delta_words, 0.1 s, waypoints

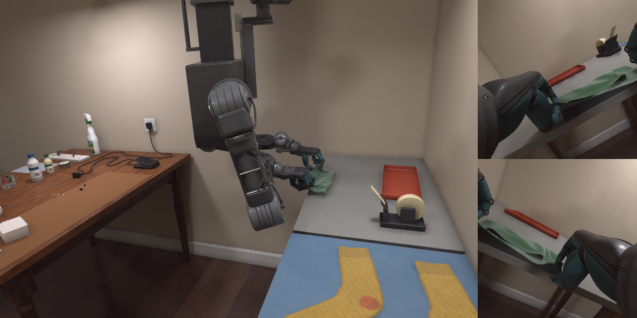R 236 543 1178, 50 87 -4, 81 -48 -35, 0, tips 17 37 106, 19 50 108, 7 45 63, -10 43 56. L 318 535 1355, 38 86 -35, -79 50 36, 0, tips 17 -36 106, 20 -49 107, 7 -45 63, -10 -43 56. Base. Camera 561, -2 32 95, 100 8 0

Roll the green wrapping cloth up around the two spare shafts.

R right 4 up 10 near 2 tipaway 3 cw 2 tipleft 7 open 1t501508496i502492495m500500500r500500500 L right 9 up 14 near 3 tipaway 3 cw 2 tipleft 7t502492496i502508495m500500500r500500500 B500500500
